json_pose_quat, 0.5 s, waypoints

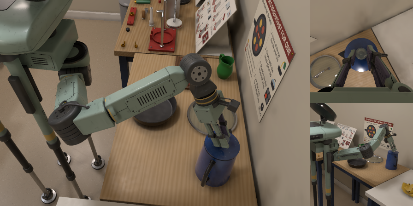R 781 -244 212, 46 -20 -87, -40 -92 0, 29. Base. Camera 637 -714 868, -9 66 -75, 99 14 1
{"arm": {"position": [0.781, -0.244, 0.212], "rotation": [0.051, 0.946, -0.199, 0.252], "gripper": 0.029}, "base": [0.000, 0.000, 0.000]}

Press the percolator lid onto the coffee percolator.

{"arm": {"position": [0.781, -0.244, 0.200], "gripper": 0.000}}
